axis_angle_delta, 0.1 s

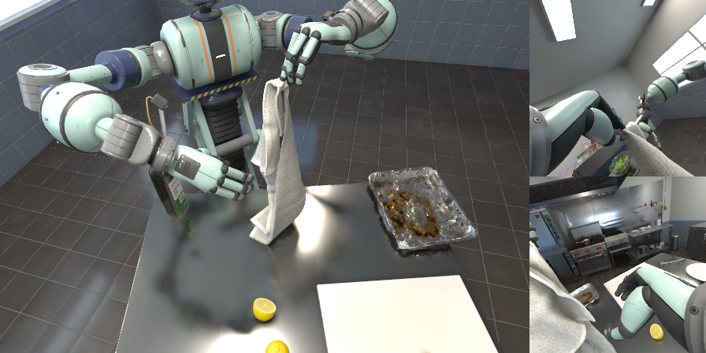R 633 -185 371, -20 68 -70, 96 29 0, 55, tips 15 11 124, 21 82 126, 4 82 125, -12 82 122. L 593 -33 519, 15 -68 -71, -17 69 -70, 0, tips 15 -41 125, 22 -53 127, 7 -44 124, -12 -47 122. Camera 1081 -341 842, -62 30 -72, 48 87 -5

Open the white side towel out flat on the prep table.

right position: -0.4 1.7 -1.1; gripper: 4.7; thumb: 0.0 0.6 0.0; index: 0.0 -0.5 0.0; middle: 0.0 -0.5 0.0; ring: 0.0 -0.5 0.0
left position: 0.0 0.0 0.0; thumb: 0.5 -3.4 -1.7; index: -0.3 2.4 -1.1; middle: -0.2 0.7 -0.4; ring: 0.0 -0.1 0.0
